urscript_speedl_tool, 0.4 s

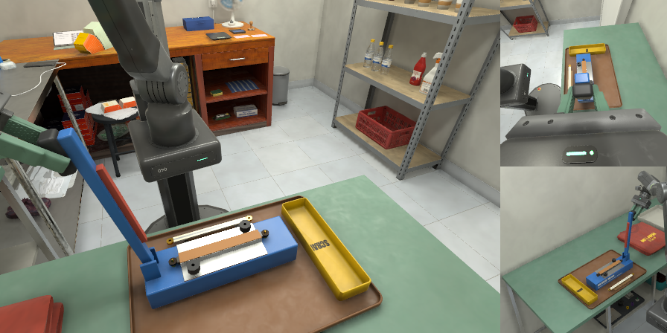R -254 211 315, 68 69 26, 36 0 -93, 32. Base. Camera 573, 0 59 80, 100 1 0

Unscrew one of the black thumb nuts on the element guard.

speedl(in_tool([0.001, 0.002, 0.001, 0.00, -0.04, 0.00]), a=5)
rq_move(126)
set_base([0.000, 0.000, 0.000])
